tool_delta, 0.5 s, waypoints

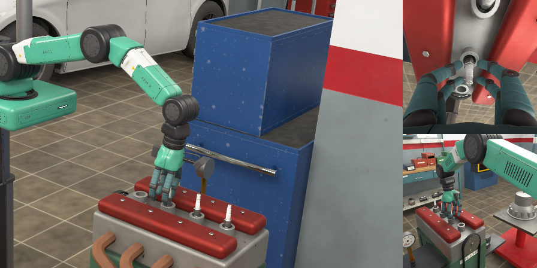R -34 777 1650, -12 99 4, -29 0 -96, 26, tips 18 -21 146, 18 21 146, -18 21 147, -18 -21 147. Camera 1754, 3 34 94, 100 -9 0

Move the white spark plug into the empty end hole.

R509486498515500624499t500500500i500500500m500500500r500500500
